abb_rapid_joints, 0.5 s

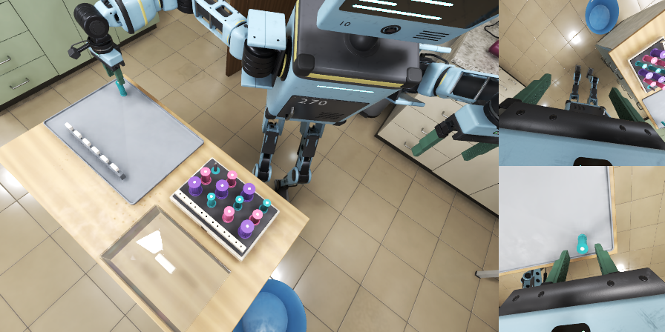R joints 107 140 -91 91 94 -86 -11, -6 -741 975, 1 0 -100, -62 -79 0, 48. L joints 144 28 -77 91 -59 115 -107, 412 128 1285, 0 0 -100, 0 -100 0, 110. Torso joints 446. Base. Camera 695 -343 1692, -46 11 -88, -1 99 13
T_ROB_R: MoveAbsJ [106.6,140.1,-90.7,90.9,94.4,-85.6,-11.3], vmax, fine, tool0;
T_ROB_R: g_MoveTo 48.0;
T_ROB_L: MoveAbsJ [143.6,27.8,-77.1,90.8,-58.8,115.0,-106.7], vmax, fine, tool0;
T_ROB_L: g_MoveTo 110.0;
Set_torso [445.8];
Set_base [0.0,0.0,0.0];

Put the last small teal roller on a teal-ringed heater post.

T_ROB_R: MoveAbsJ [107.1,139.8,-92.5,91.1,93.5,-84.2,-10.9], vmax, fine, tool0;
